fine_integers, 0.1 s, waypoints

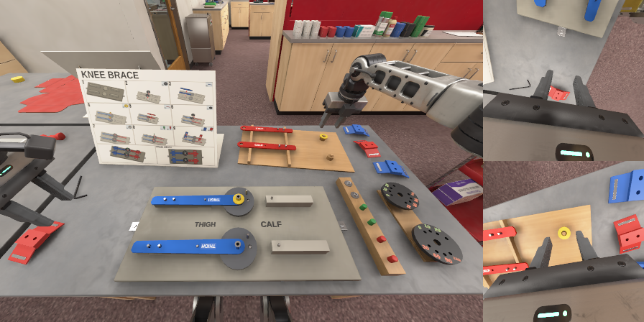R 634 -332 82, 21 0 -98, -3 -100 0, 47. L 260 350 151, 0 0 -100, -100 -1 0, 40. Base. Head 0 47. Camera 120 0 429, 68 0 -73, 0 -100 0
63407,-33162,8177,-31236,486,-3295,4724,26043,34960,15143,22287,-22108,-73,4038,0,0,0,-1,8199

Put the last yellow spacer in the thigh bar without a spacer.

63514,-33068,5815,-31236,486,-3292,4724,26034,34845,15077,22288,-22108,-72,4037,16,1,4,-26,8132
